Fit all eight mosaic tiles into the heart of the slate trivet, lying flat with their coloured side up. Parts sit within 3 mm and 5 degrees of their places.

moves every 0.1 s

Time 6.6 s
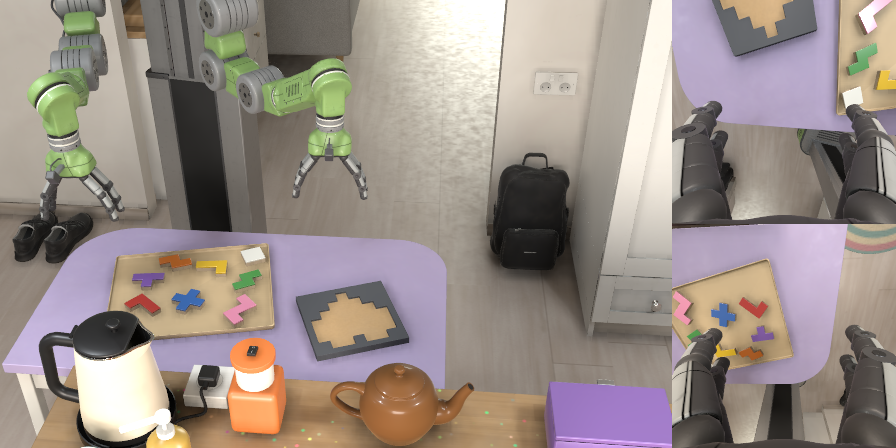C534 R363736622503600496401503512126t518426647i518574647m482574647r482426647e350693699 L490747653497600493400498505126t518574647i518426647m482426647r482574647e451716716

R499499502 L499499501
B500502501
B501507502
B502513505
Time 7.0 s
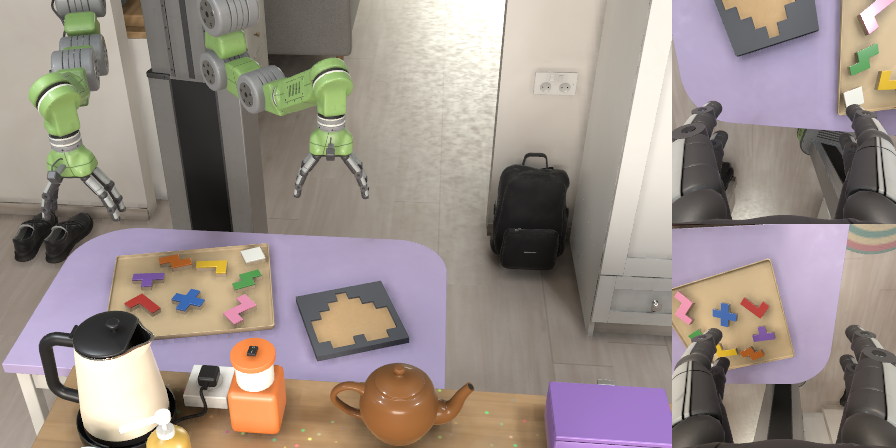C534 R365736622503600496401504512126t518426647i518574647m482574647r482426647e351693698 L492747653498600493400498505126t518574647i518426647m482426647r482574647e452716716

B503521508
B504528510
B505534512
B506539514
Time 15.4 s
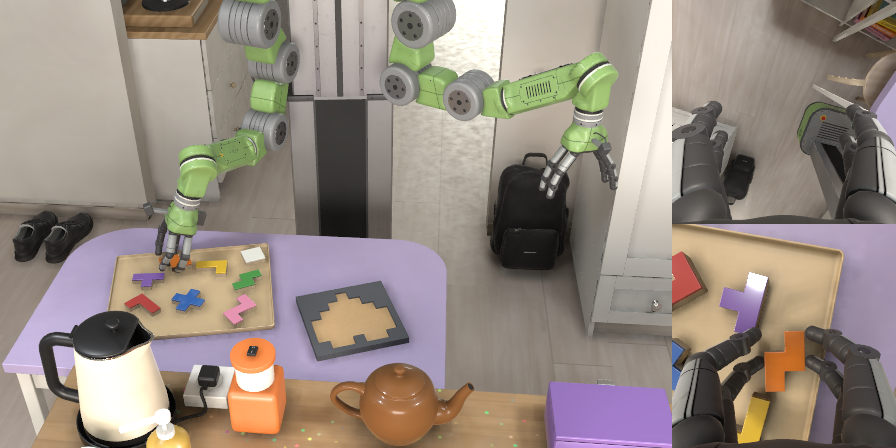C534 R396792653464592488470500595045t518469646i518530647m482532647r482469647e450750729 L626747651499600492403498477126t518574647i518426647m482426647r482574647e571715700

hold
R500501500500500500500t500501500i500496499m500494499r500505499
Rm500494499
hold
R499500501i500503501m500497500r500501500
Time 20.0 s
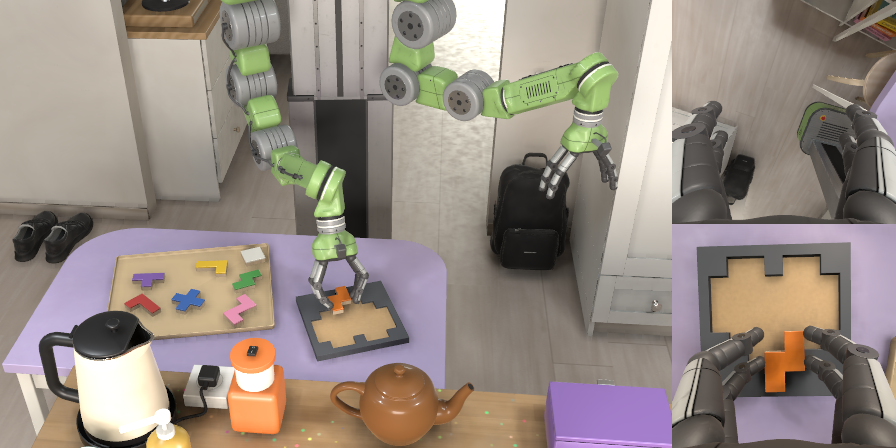C534 R495788609510592462403500475041t518472646i518529647m482530647r482471646e457747701 L626747651499600492403498477126t518574647i518426647m482426647r482574647e571715700

hold
R499501501m500488497
Rm500488497
Rr500512497
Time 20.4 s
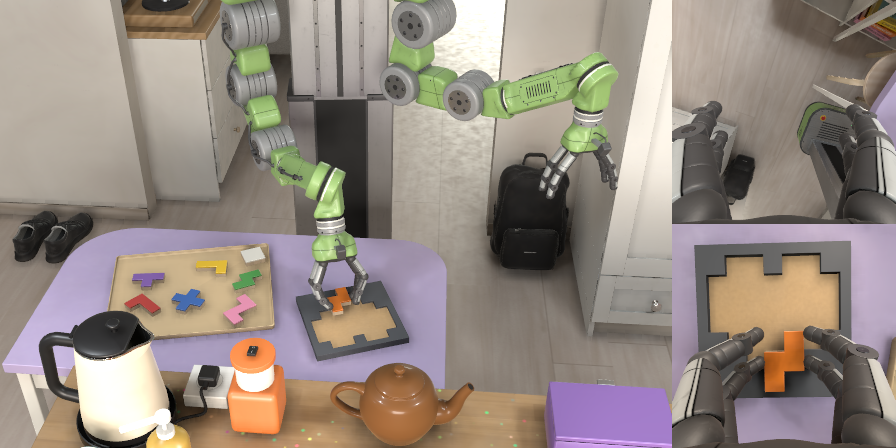C534 R495789609510592462403500475041t518472646i518529647m482529647r482470647e457747701 L626747651499600492403498477126t518574647i518426647m482426647r482574647e571715700

Rm500488497
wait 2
R499499501499500499500r500513497
Rt500494500i500506500m500494498r500507498
Rt500492500i500507500m500497498r500504498
Rm500498498r500503498
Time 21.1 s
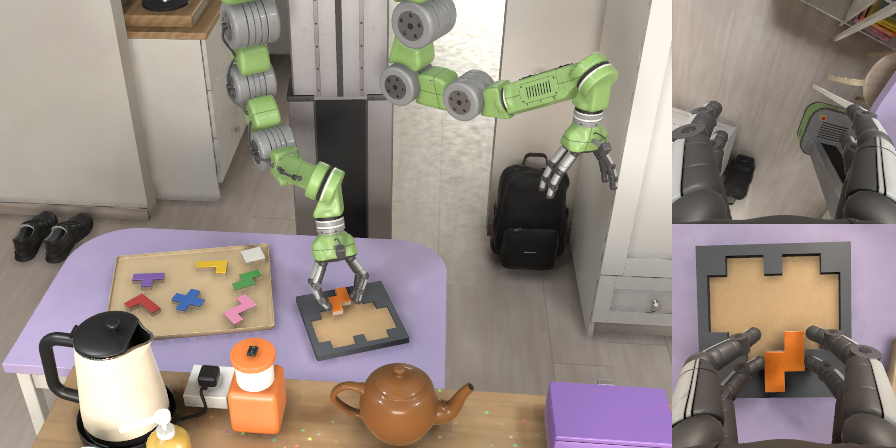C534 R495789609510592462403500475046t518469646i518531647m482530647r482470647e456747702 L626747651499600492403498477126t518574647i518426647m482426647r482574647e571715700

Rt500497500m500498498r500501498
Ri500502500m500499499r500500499
Rm500500499r500499500
Rm500501500r500499500
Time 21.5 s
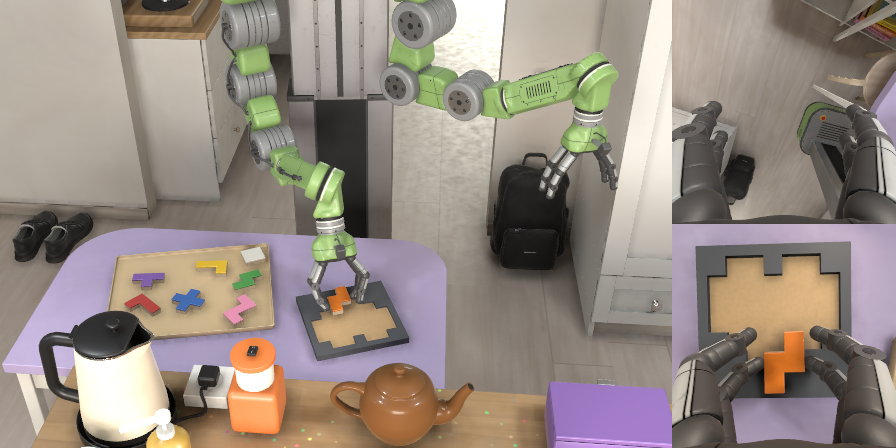C534 R495789609510592462403501475055t518464646i518536647m482531645r482469645e456747702 L626747651499600492403498477126t518574647i518426647m482426647r482574647e571715700

Rm500502501r500498501
Rm500504501r500496501
Rm500504501r500496501
hold
R499498501
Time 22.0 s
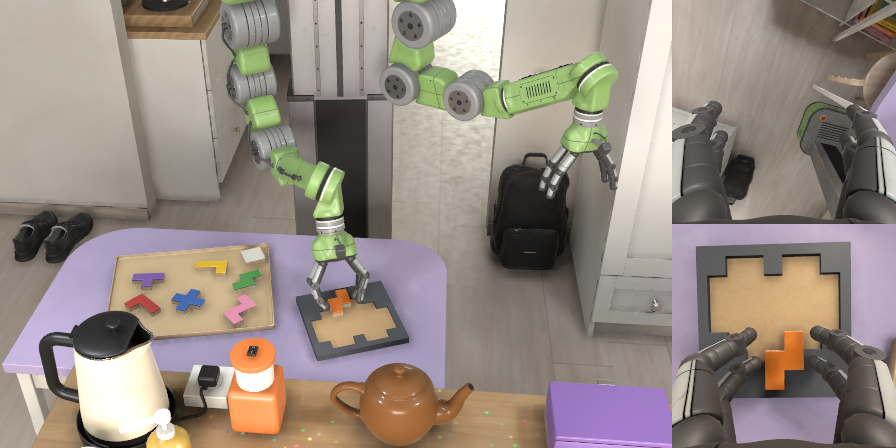C534 R495789609510592462403501475056t518464646i518536647m482535646r482465646e456747702 L626747651499600492403498477126t518574647i518426647m482426647r482574647e571715700

R499496501
R499490501500501500500
R497483502501502499500
R491481506502505497500
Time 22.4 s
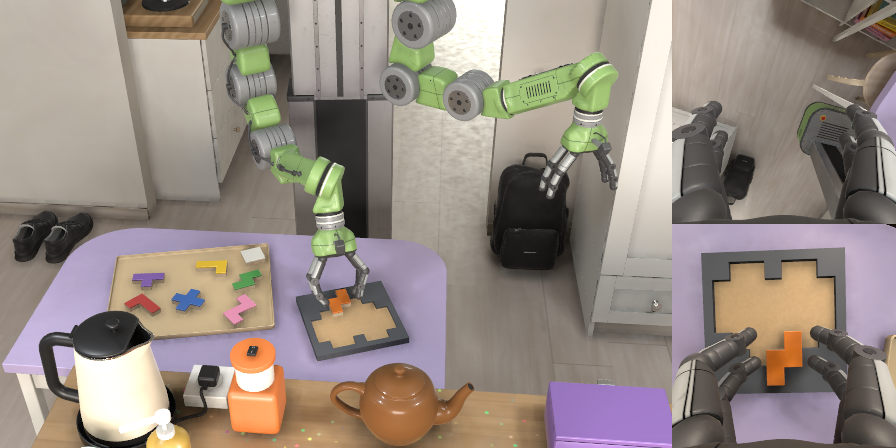C534 R495786609510592462403501476056t518464646i518536647m482535646r482465646e457746701 L626747651499600492403498477126t518574647i518426647m482426647r482574647e571715700

R481483511504511493500
R470488517507519489500t500505500i500494500m500495500r500505500
R459494522511526486500t500511500i500489500m500489500r500511500
R453498526513531484500t500512500i500488500m500489500r500512500
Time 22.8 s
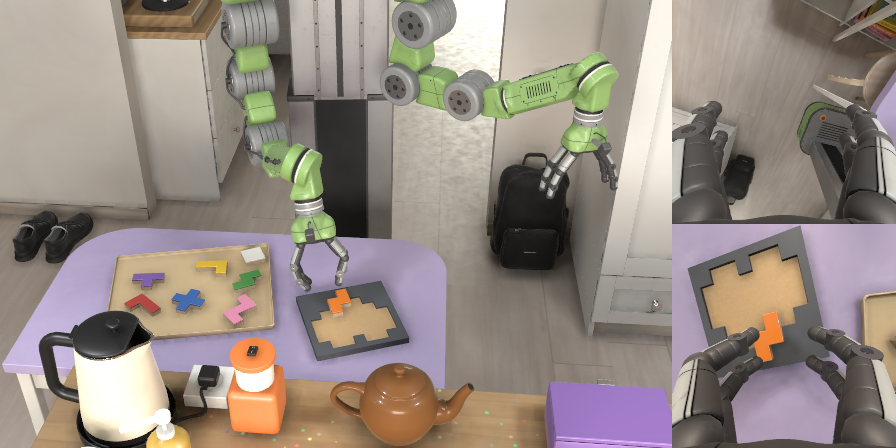C534 R483780616515593468401517502046t518469647i518531647m482531646r482469647e452746706 L626747651499600492403497477126t518574647i518426647m482426647r482574647e571715700

R450500528515533484500t500502499i500496499m500496499r500504499
R449500529516533485500t500501500i500498500m500499500r500501500
R449500529517534486500t500501500i500498500m500499500r500501500
R449500529518534487500t500504500i500496499m500497500r500504500
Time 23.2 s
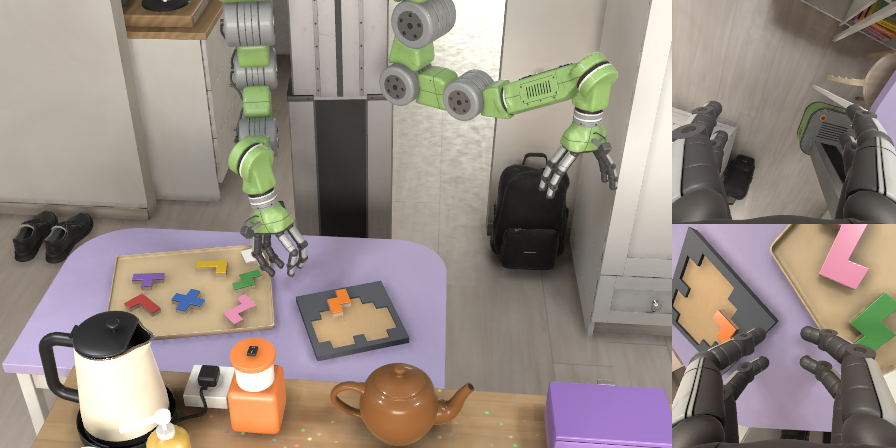C534 R462780628524595479421532552035t518474646i518525647m482526646r482474646e447747714 L626747651499600492403497477126t518574647i518426647m482426647r482574647e571715700

R449500529518534488500t500501500i500498500m500499500r500501500
R449501529519533490500t500501500i500497500m500498500r500502500
R449501529521533491500t500502500i500497500m500498500r500502500
R451502527521532492500t500501500i500499500m500500501r500501500
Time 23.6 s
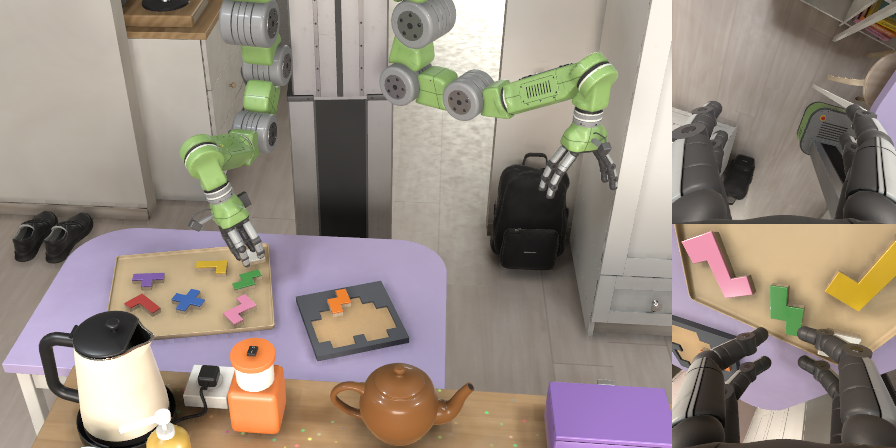C534 R441780641533594491462523590029t518477646i518522646m482523646r482477646e445744716 L626747651499600492403497477126t518574647i518426647m482426647r482574647e571715700

R454505525519530493500t500502500i500498500m500498500r500503500
R463509521516523495500t500500501i500502500m500500501r500499500
R474512515512515497500
R486511509507509499500t500499500
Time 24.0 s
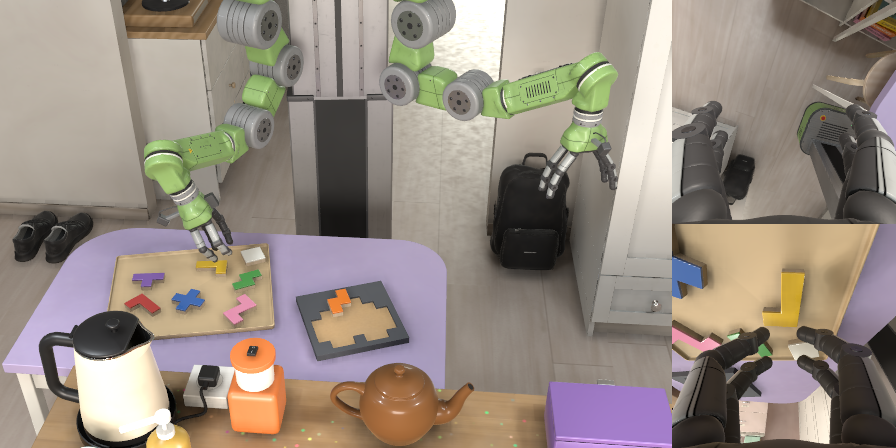C534 R426783650540592499496503600028t518478647i518522646m482523647r482478646e441739714 L626747651499600492403498477126t518574647i518426647m482426647r482574647e571715700

R494507504
R498504502
R499501501m500500499
hold
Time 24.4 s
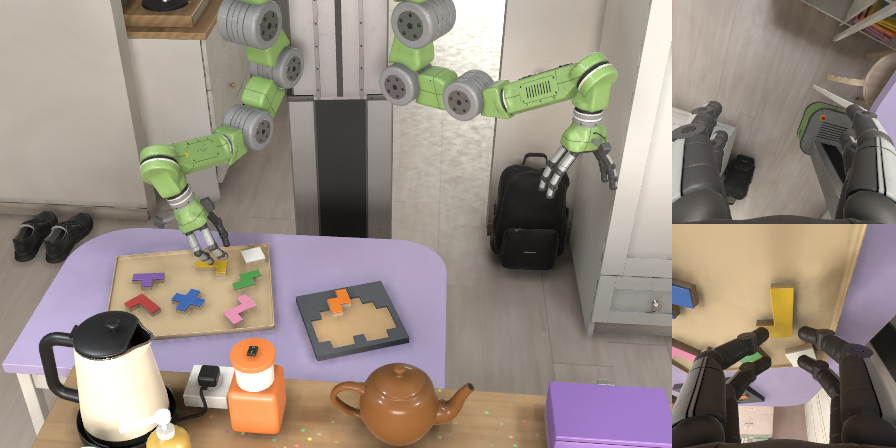C534 R425785650539592500499500600030t518477646i518523646m482523647r482477646e441740714 L626747651499600492403498477126t518574647i518426647m482426647r482574647e571715700

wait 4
R500500501
hold
R500500501
hold
hold
R500501501
R500503500
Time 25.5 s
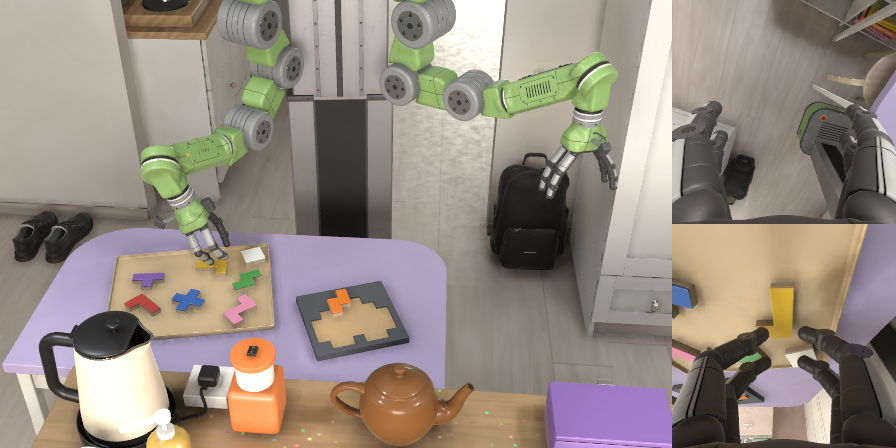C534 R425785650539592500499500600030t518477646i518523646m482523646r482477646e441740714 L626747651499600492403498477126t518574647i518426647m482426647r482574647e571715700

R499507500
R499510500e500503500
R499511501e501502501
R500511501t500502500i500498500m500498500r500502500
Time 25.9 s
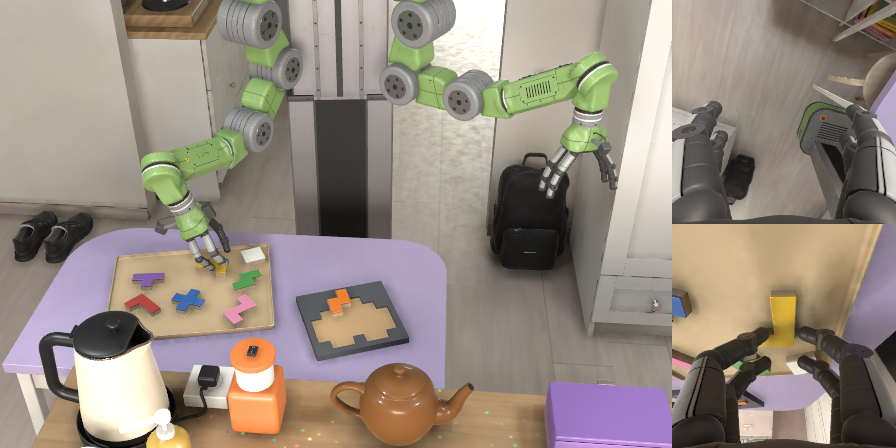C534 R425790650539592500499500600030t518477646i518523646m482523646r482477646e441741714 L626747651499600492403498477126t518574647i518426647m482426647r482574647e571715700

R500508501t500505500i500496500m500496500r500504500
R500504501i500496500
Rt500505500i500496500m500496500r500504500
R499500501i500496500m500496500r500504500
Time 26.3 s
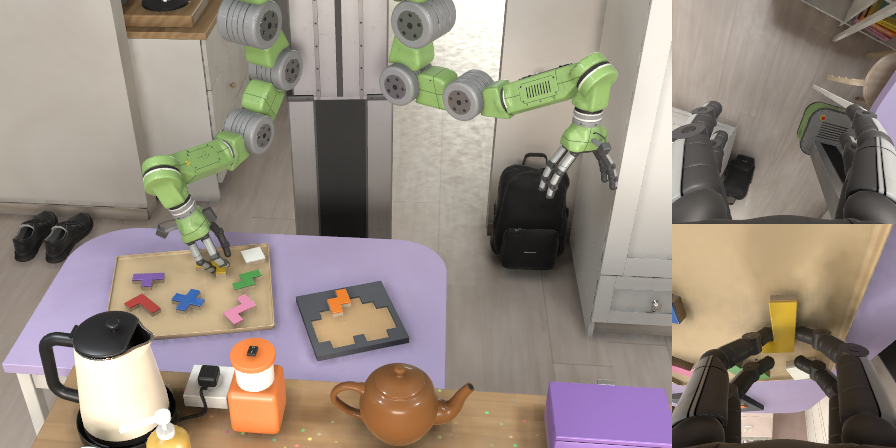C534 R425791650539592500499500600021t518482647i518519647m482519646r482481646e441743715 L626747651499600492403498477126t518574647i518426647m482426647r482574647e571715700

Rt500501500i500498500m500499500r500501500
Rt500502499i500496499m500498499r500502499
Rt500504499i500494498m500497499r500503499
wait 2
R500497501
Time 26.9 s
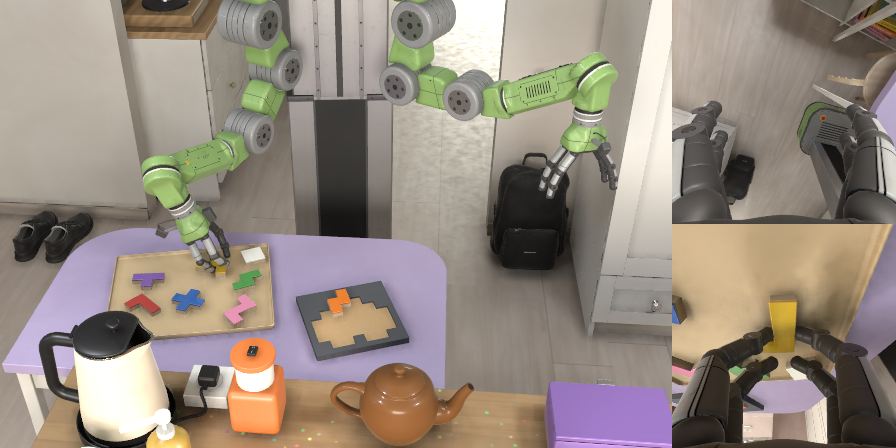C534 R425791650539592500499500600020t518483647i518519647m482515645r482485645e441743715 L626747651499600492403498477126t518574647i518426647m482426647r482574647e571715700

R500494501
R501487500
R504480498500502500500
R512479493500505500500
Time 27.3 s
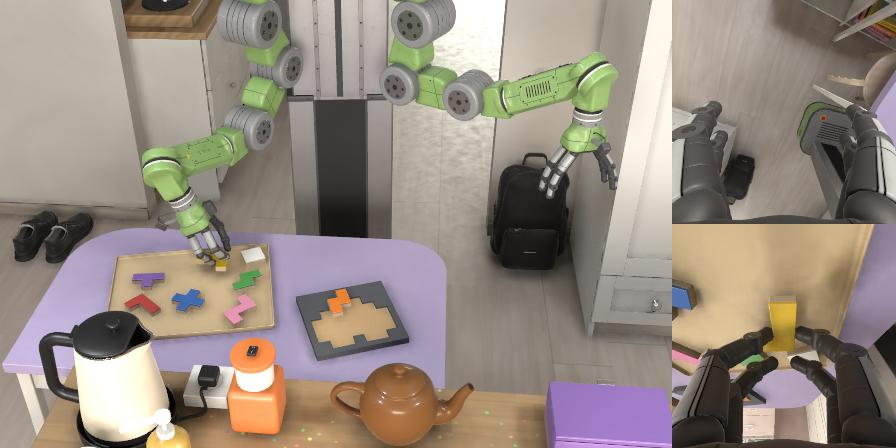C534 R426785649539592499501500600020t518483647i518519647m482515645r482485645e442740715 L626747651499600492403498477126t518574647i518426647m482426647r482574647e571715700

R522482486500509499500
R535490478500515498500
R546496470500520498500
R553499466500522498500e506524496 Le500499500
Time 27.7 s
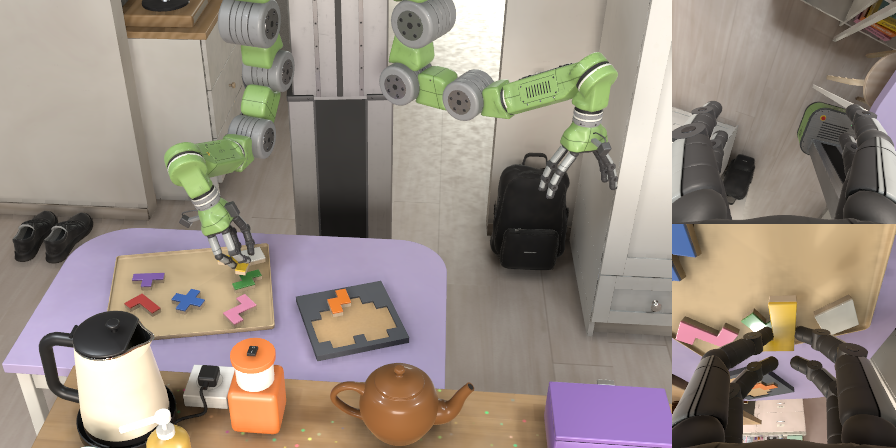C534 R442782638539592491525500597020t518483647i518519647m482515645r482485645e443746714 L626747651499600492403498477126t518574647i518426647m482426647r482574647e571715700

R556499464499524498500e506518494 Le500498500
R558498463498525498500
R559498462497525497500
R559499463497524497500
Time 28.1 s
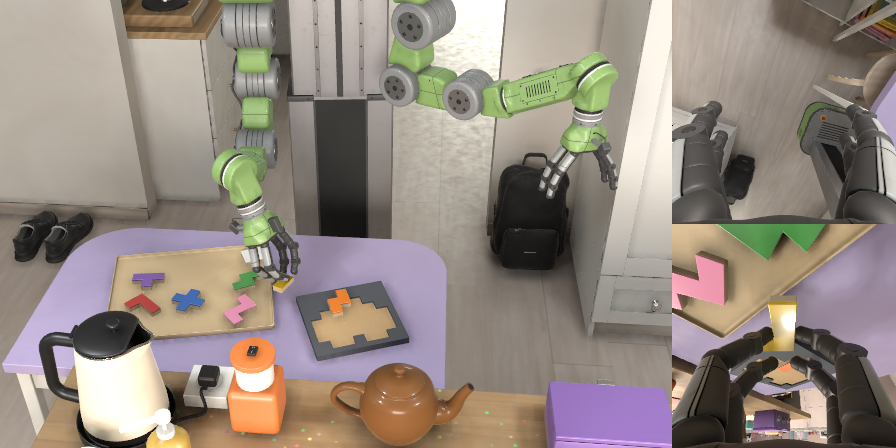C534 R467782622535591476557500582020t518483647i518519647m482515645r482485645e446753710 L626747651499600492403498478126t518574647i518426647m482426647r482574647e571715700

R558499463498524498500
R558499462498525498500
R558499462497525498500
R558499463497525498500
